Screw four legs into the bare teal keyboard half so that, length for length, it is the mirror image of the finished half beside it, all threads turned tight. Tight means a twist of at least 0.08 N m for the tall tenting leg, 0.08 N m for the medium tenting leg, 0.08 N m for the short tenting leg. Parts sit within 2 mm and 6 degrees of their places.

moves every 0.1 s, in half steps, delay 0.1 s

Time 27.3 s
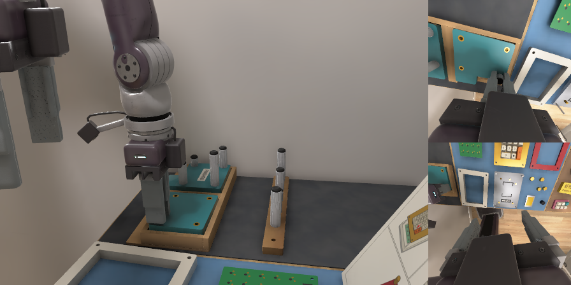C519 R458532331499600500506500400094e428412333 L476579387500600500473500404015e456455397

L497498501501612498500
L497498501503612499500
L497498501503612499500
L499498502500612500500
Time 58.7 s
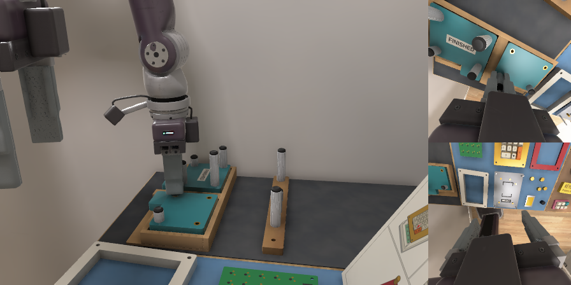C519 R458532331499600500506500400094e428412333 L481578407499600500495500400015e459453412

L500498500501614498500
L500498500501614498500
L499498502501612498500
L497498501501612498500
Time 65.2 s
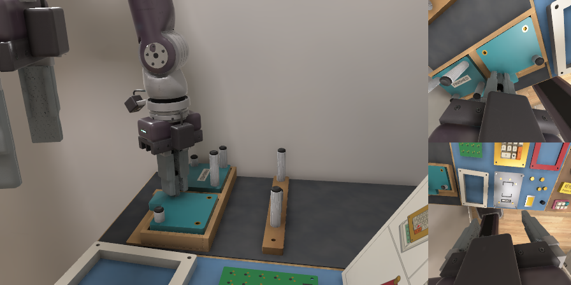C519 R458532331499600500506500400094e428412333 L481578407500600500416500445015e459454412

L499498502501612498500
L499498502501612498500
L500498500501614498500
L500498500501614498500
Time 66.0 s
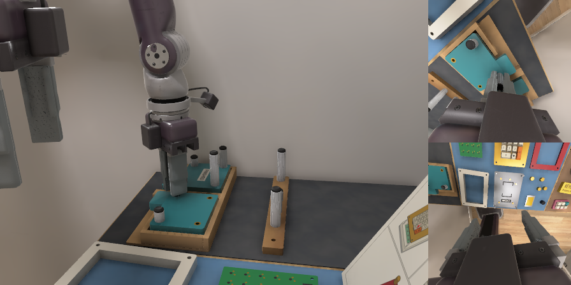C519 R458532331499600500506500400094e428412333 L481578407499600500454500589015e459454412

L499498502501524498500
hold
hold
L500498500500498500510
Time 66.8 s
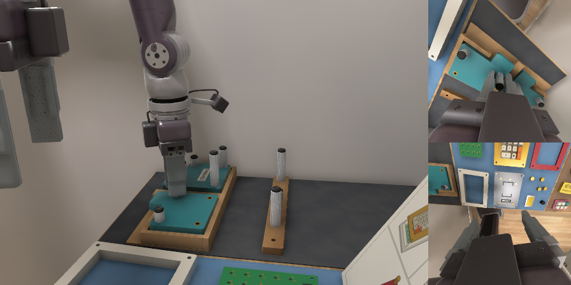C519 R458532331499600500506500400094e428412333 L481578407500600500467500594024e459454412

L497498501499390502500
L497500501500388500500
L499498502500388500500
L497498501498388499500
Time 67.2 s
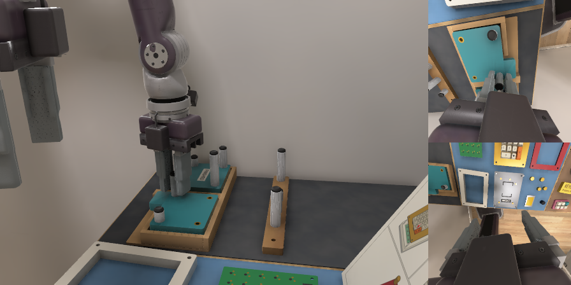C519 R458532331499600500506500400094e428412333 L481578407500600500409500541024e459454412

L497498501498388499500
L497500501500388500500
L500498500500388500500
L498498499498388499500
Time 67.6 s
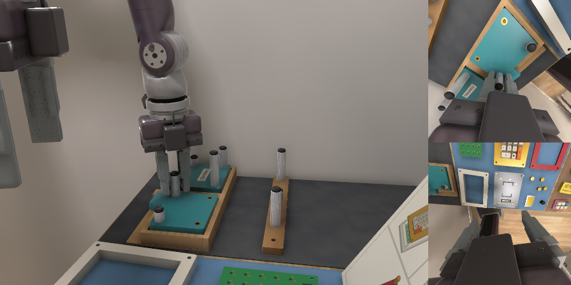C519 R458532331499600500506500400094e428412333 L481578407500600500408500460024e459454412

L497498501498388499500
L497500501497388501500
L499498502497388501500
L499498502500388500500
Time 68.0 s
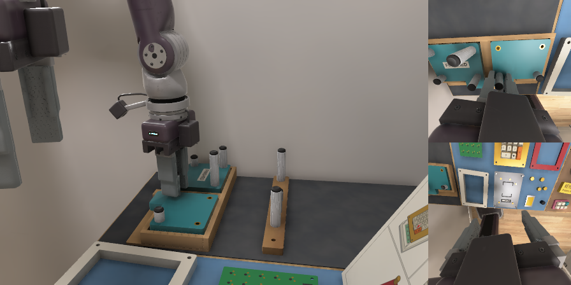C519 R458532331499600500506500400094e428412333 L481578407500600500468500405024e458454412

L497498501500388500500
L497500501498388499500
L497498501498388499500
L497498501498388499500
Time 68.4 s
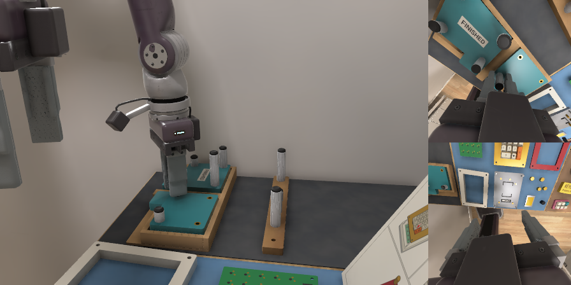C519 R458532331499600500506500400094e428412333 L481578407500600500548500413024e458454412

L498498499500390500500
L498500499500388500500
L497500501498388499500
L497498501498388499500
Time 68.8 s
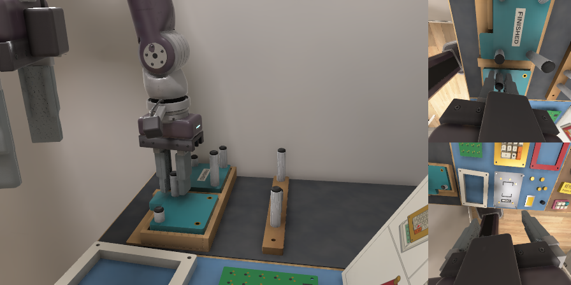C519 R458532331499600500506500400094e428412333 L481578407500600501597500477024e458454412

Re498500499 L499496502498388499500e507498499
L500498500498388499500
L497500501498396499476
L499498502500432500500
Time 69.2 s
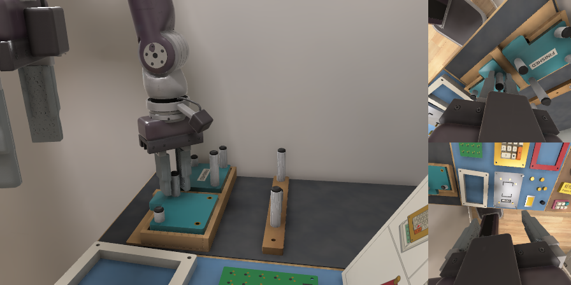C519 R458532331499600500506500400094e428412333 L481578407500600500583500556024e459454412

L499498502500480500500
L497498501500540500500
L497498501500588500500
L497498501502608501500
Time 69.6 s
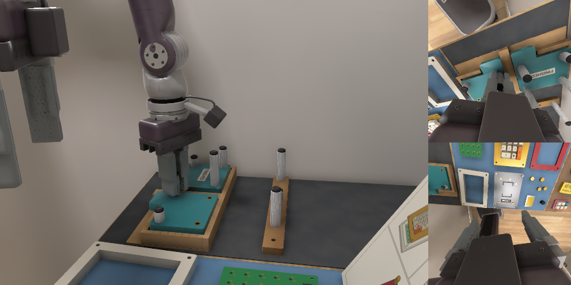C519 R458532331499600500506500400094e428412333 L481578407500600500572500570015e459454412

L499498502503612499500
L499498502501612498500
L499498502500612500500
L497498501503612499500
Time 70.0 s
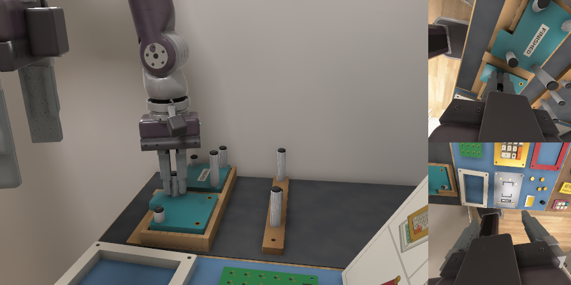C519 R458532331499600500506500400094e428412333 L481578407500600500600500496015e459454412

L500498500501612498500
L498498499500614500500
L499498502501614498500
L497498501501612498500
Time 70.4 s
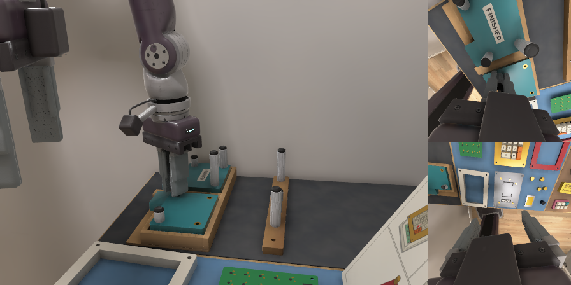C519 R458532331499600500506500400094e428412333 L481578407500600500564500423015e459454412

L497498501501612498500
L497498501501612498500
L499498502503612499500
L499498502502612501500
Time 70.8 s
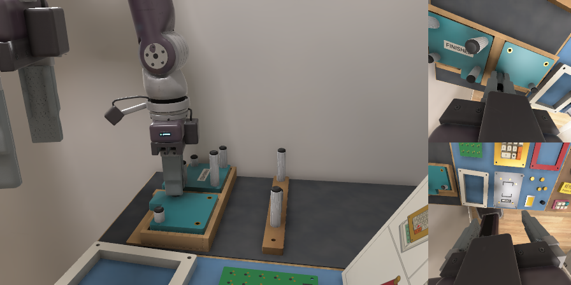C519 R458532331499600500506500400094e428412333 L481578407500600500486500401015e459454412

L500498500500612500500
L498498499501612498500
L497498501501612498500
L497498501501612498500
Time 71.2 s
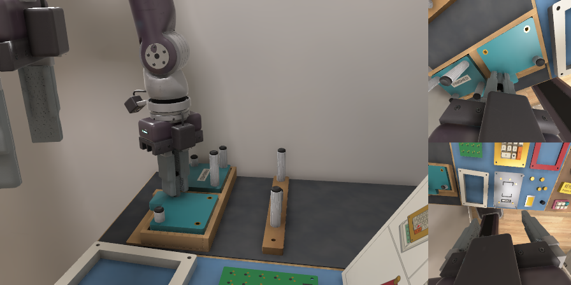C519 R458532331499600500506500400094e428412333 L481578407500600500417500444015e459454412

L497498501503614499500
L499498502501614498500
L499498502501604498500
L499498502501566498500
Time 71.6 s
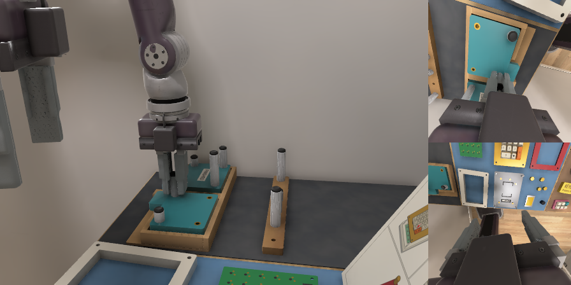C519 R458532331499600500506500400094e428412333 L481578407500600500403500524015e459454412

hold
L497498501500504500500
hold
hold
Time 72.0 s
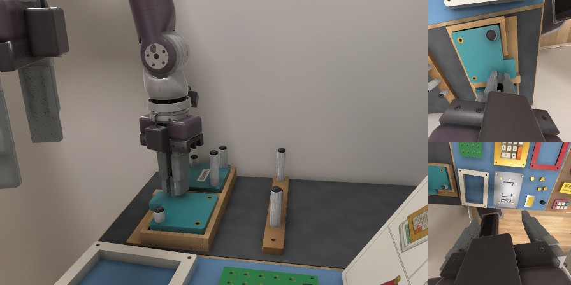C519 R458532331499600500506500400094e428412333 L481578407500600500414500551015e459454412

L498498499501528498500
L498498499501556498500
L499498502501566498500
L499498502501562498500
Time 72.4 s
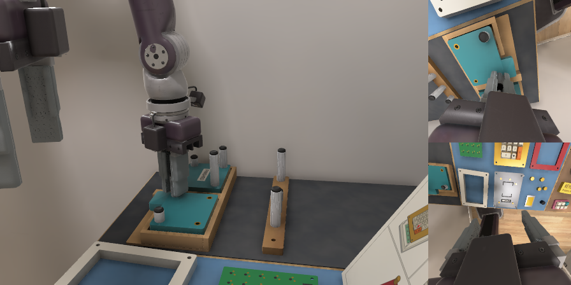C519 R458532331499600500506500400094e428412333 L481578407500600500426500568015e459454412

L499498502501538498500
L497498501500514500500
hold
hold
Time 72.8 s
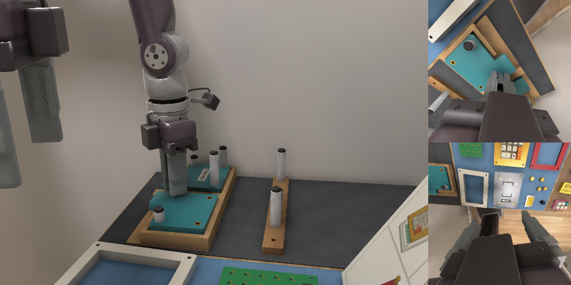C519 R458532331499600500506500400094e428412333 L481578407500600500449500586015e459454412

L498498499500498500510
L498498499500488500509
L499498502500456500500
L499498502498422499500
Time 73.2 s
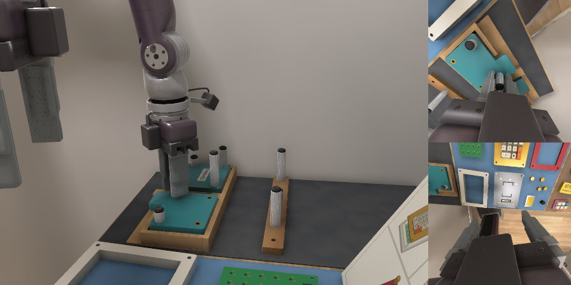C519 R458532331499600500506500400094e428412333 L481578407500600500443500582024e459454412

L497498501498404499500
L497498501500400500500
L497498501500400500500
L500498500500408500476
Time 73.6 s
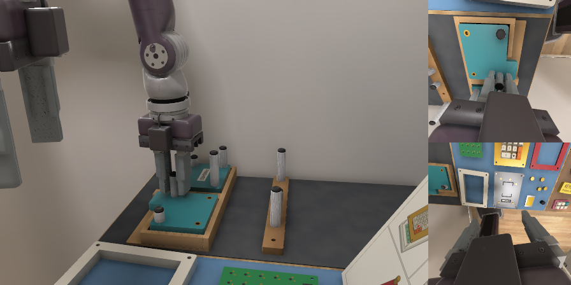C519 R458532331499600500506500400094e428412333 L481578407500600500403500526024e459454412

L497498501500440500500
L497500501500480500500
L497500501500526500500
L500498500500562500500
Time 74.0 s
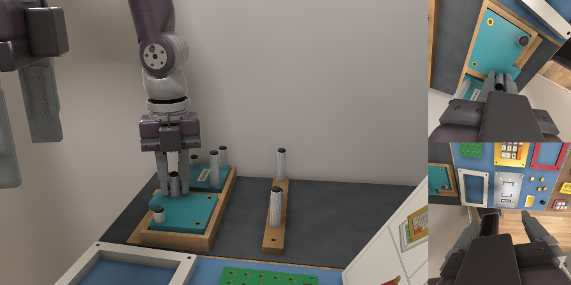C519 R458532331499600500506500400094e428412333 L481578407500600500400500493024e459454412

L499498502500578500500
L499498502500582500500
L497498501501580498500
L497498501501576498500
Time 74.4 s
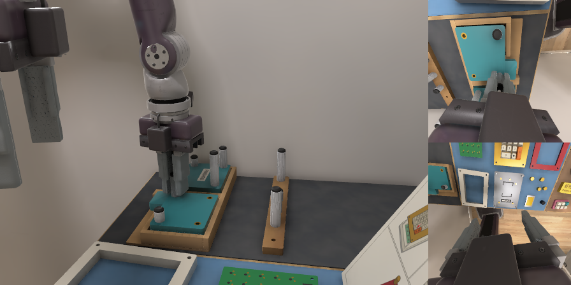C519 R458532331499600500506500400094e428412333 L481578407500600500413500548015e459454412

L497498501500548500500
hold
hold
hold
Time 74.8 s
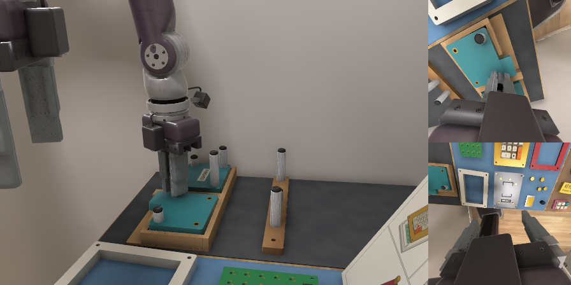C519 R458532331499600500506500400094e428412333 L481578407500600500429500571015e459454412

L499498502501534498500
L499498502501562498500
L499498502500548500500
hold
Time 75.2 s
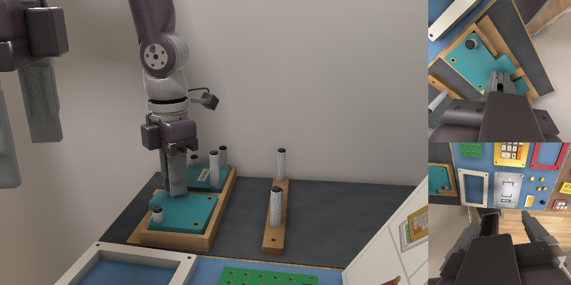C519 R458532331499600500506500400094e428412333 L481578407500600500451500587015e459454412

hold
hold
L497498501501504498512
hold
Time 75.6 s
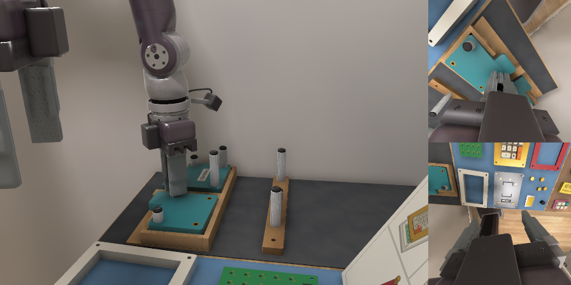C519 R458532331499600500506500400094e428412333 L481578407500600500454500589017e459454412

hold
L497494501500496500500
L497478501500484500500
L499460502498468499500
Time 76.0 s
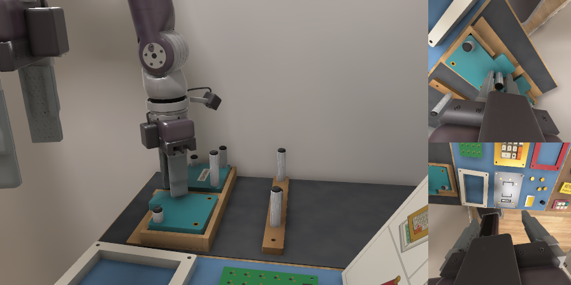C519 R458532331499600500506500400094e428412333 L481578407500600501453499588027e459454412

L500450500498438499500
L500452500499410502503
L510456499499398502500
L525460496500394500500
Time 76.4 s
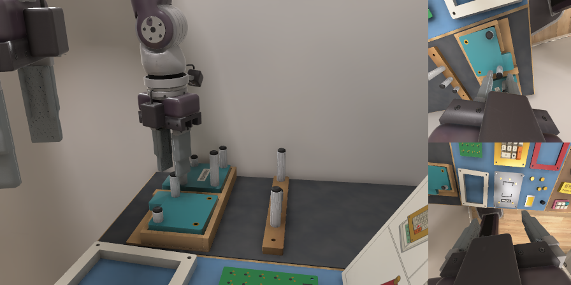C519 R458532331499600500506500400094e428412333 L481568407500600500415500553030e456446413

L535472495500394500500
L541482493498394499503
L544490491498394499500
L546494492500394500500
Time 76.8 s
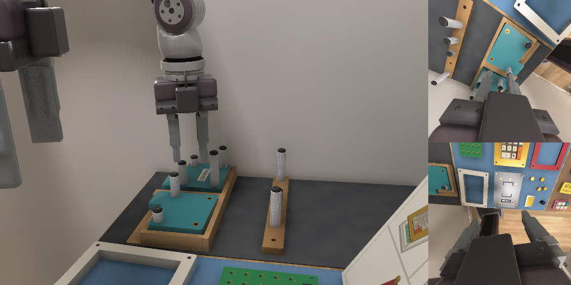C519 R458532331499600500506500400094e428412333 L489563405500600500403500478033e456443413

L546496492500394500500
L546498492498394499504
L545498493498392499500
L545498493498392499500
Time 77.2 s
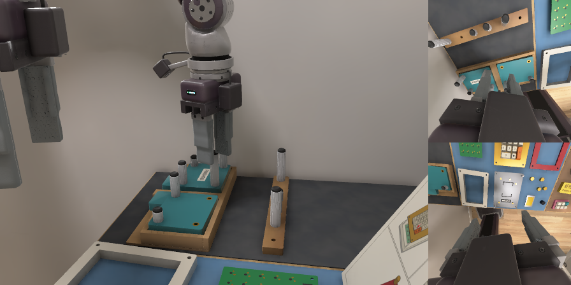C519 R458532331499600500506500400094e428412333 L500562403500600500447500415037e459447413

L546498492498394499500
L546498492499394497503
L546498492499394497500
L546498492498394499500
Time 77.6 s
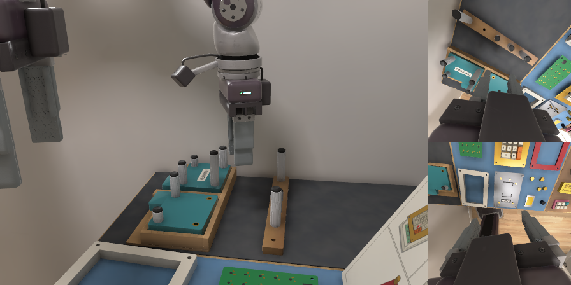C519 R458532331499600500506500400094e428412333 L510562402500600500524500403040e463453412

L545500493498394499500
L543506492499394497500
L539518492499398497500
L531528494498410499500
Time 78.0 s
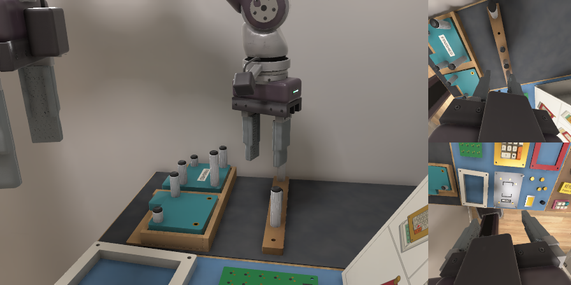C519 R458532331499600500506500400094e428412333 L520564400500600500586500448040e466461412

L517536498498444499500
L507536499
L500522500
L497506501501500498500
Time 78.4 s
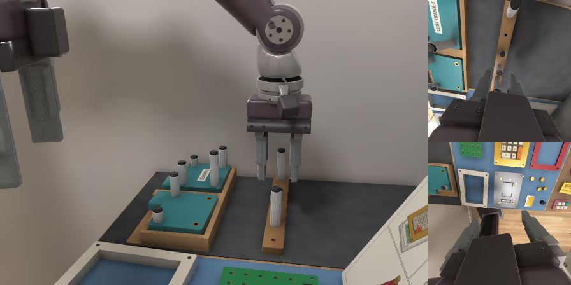C519 R458532331499600500506500400094e428412333 L524571399499600500598501480040e468472412

hold
hold
L498516499
L498534499500500500490
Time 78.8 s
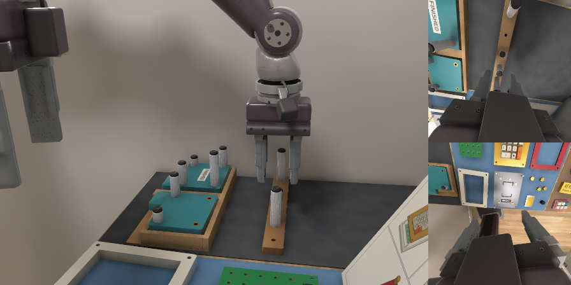C519 R458532331499600500506500400094e428412333 L524572399500600500598500480040e468472411

L498542499
L500540500498500499496
L497532501
L497520501
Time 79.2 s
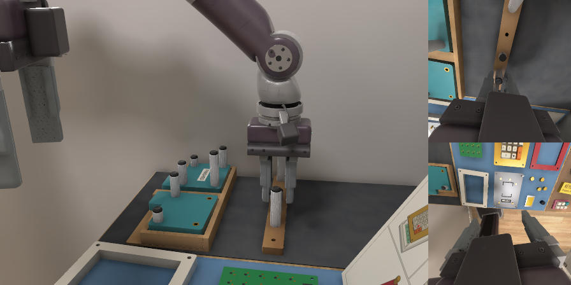C519 R458532331499600500506500400094e428412333 L524581399500600500598500480027e469481411

L497508501
hold
hold
L499498502500500500473
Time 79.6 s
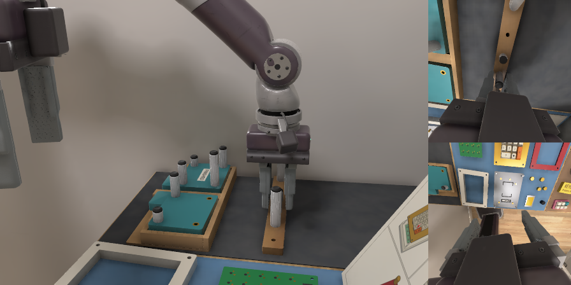C519 R458532331499600500506500400094e428412333 L524583399500600500598500480027e469483411

hold
hold
hold
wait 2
L497472501501496498500
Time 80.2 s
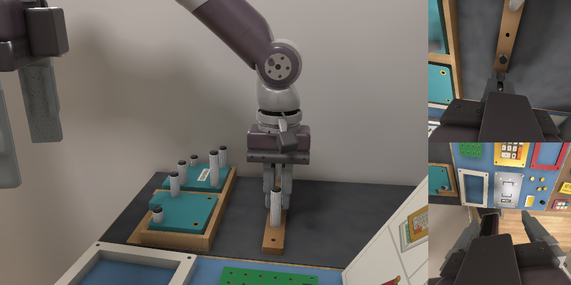C519 R458532331499600500506500400094e428412333 L524583399500600500598500480015e469484411

L496442500501492498500
L485418494500482500500
L467412489499474502500
L439436475499470502500
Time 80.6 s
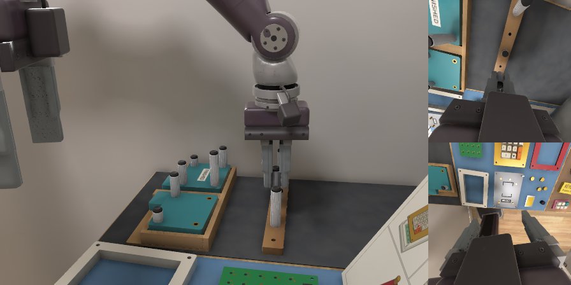C519 R458532331499600500506500400094e428412333 L522571398501600500599499490015e468472411

L414468461499468502500
L402488454499470502500
L400496453499470502500
L406506459499472502500
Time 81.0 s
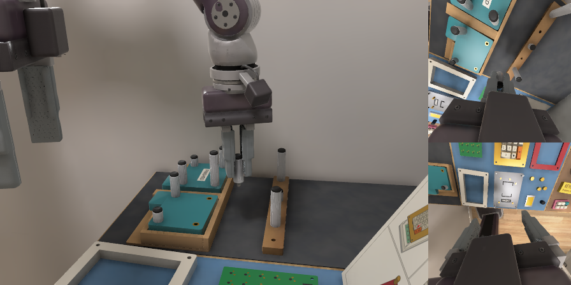C519 R458532331499600500506500400094e428412333 L505564390501600500599499512015e461455406

L419514464499474502500
L447524477499484502500
L472530489
L489522499
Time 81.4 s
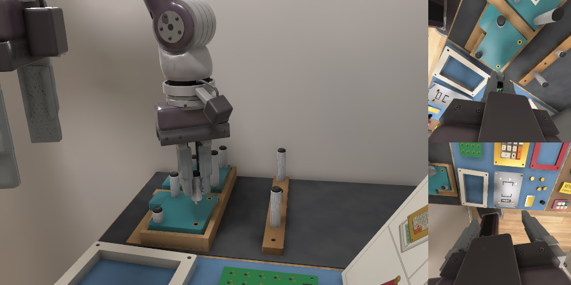C519 R458532331499600500506500400094e428412333 L491568383500600500596500527015e456451400

L497508501500500500500
hold
hold
L496510503
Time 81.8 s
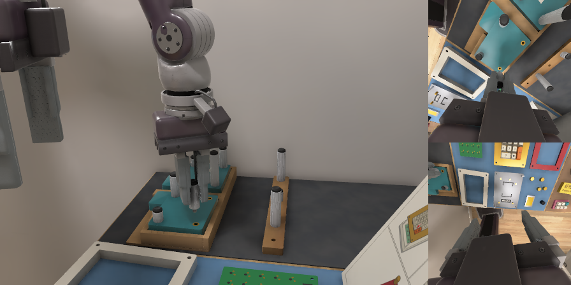C519 R458532331499600500506500400094e428412333 L491570383500600500596500527015e456453399

L498522503
L499524502
L499518502
L497512501
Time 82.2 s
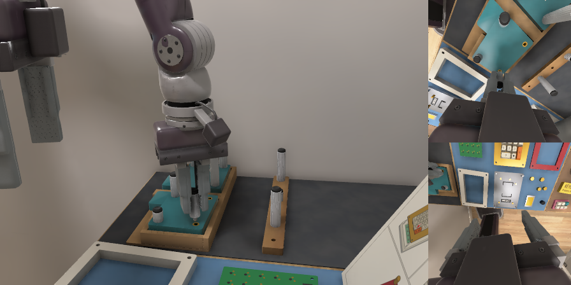C519 R458532331499600500506500400094e428412333 L491574383500600500596500527015e457456398

L497510501
L499508502
L496506503500508500500
L496504503500546500500
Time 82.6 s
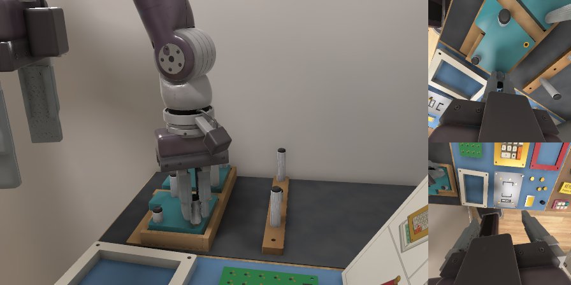C519 R458532331499600500506500400094e428412333 L491576383500600500597500526015e458459398

L496504503501588498500
L496504503501608498500
L496504503503612499500
L496504503503614499500
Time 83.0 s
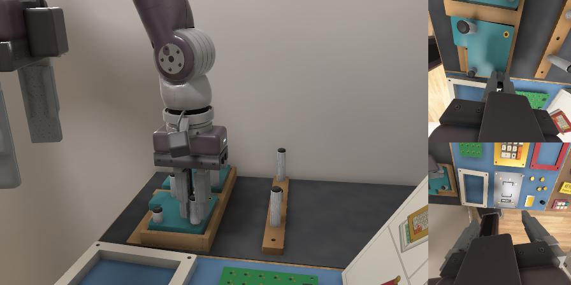C519 R458532331499600500506500400094e428412333 L491577383500600500593500464015e458459398

L496504503500614500500
L496504503500614500500
L497504501501614498500
L497504501501614498500
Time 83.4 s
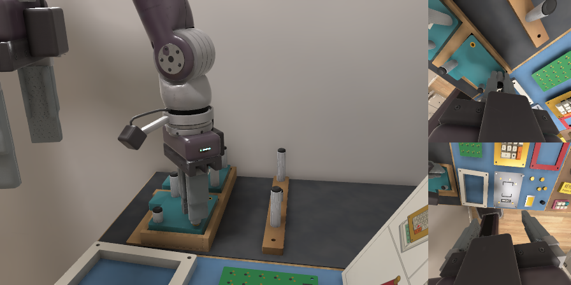C519 R458532331499600500506500400094e428412333 L491577383500600500536500407015e458459398

L497504501501614498500
L497504501503614499500
L497504501502612501500
L497502501502612501500
